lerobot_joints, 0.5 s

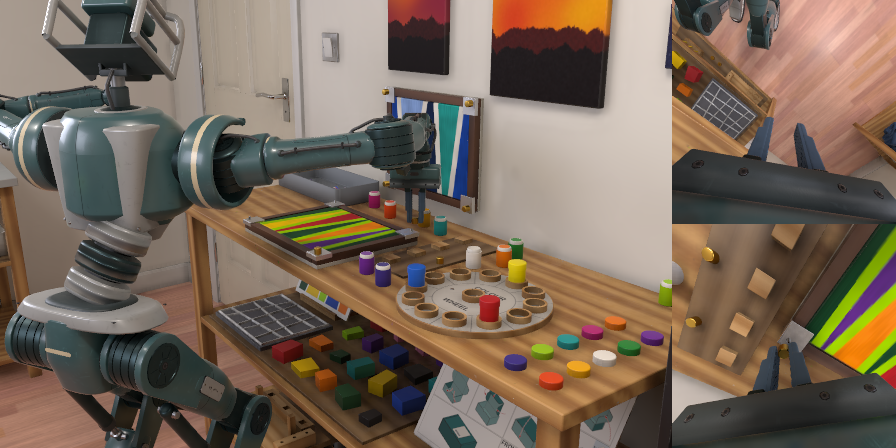R joints 117 74 -120 91 97 -87 1, 437 -469 66, -1 -1 -100, -23 97 0, 15. L joints 114 74 -101 126 103 -96 51, 347 299 123, 0 0 -100, 1 100 0, 30. Torso joints 260. Base. Camera -1078 -998 541, 86 42 -29, 43 -90 -3
{"right_j1.pos": 117.1, "right_j2.pos": 74.5, "right_j3.pos": -120.0, "right_j4.pos": 90.9, "right_j5.pos": 96.8, "right_j6.pos": -86.6, "right_j7.pos": 1.0, "right_grip.pos": 14, "left_j1.pos": 114.2, "left_j2.pos": 73.7, "left_j3.pos": -100.9, "left_j4.pos": 125.5, "left_j5.pos": 102.8, "left_j6.pos": -96.3, "left_j7.pos": 51.5, "left_grip.pos": 27, "t1.pos": 260.0, "forward.pos": 0.0, "left.pos": 0.0, "turn_left.pos": 0.0}

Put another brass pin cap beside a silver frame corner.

{"right_j1.pos": 115.9, "right_j2.pos": 73.2, "right_j3.pos": -119.7, "right_j4.pos": 91.0, "right_j5.pos": 97.2, "right_j6.pos": -85.3, "right_j7.pos": 2.3, "right_grip.pos": 0, "left_j1.pos": 114.1, "left_j2.pos": 73.7, "left_j3.pos": -100.9, "left_j4.pos": 125.5, "left_j5.pos": 102.8, "left_j6.pos": -96.3, "left_j7.pos": 51.5, "left_grip.pos": 27, "t1.pos": 260.1, "forward.pos": 0.0, "left.pos": -0.1, "turn_left.pos": 0.0}
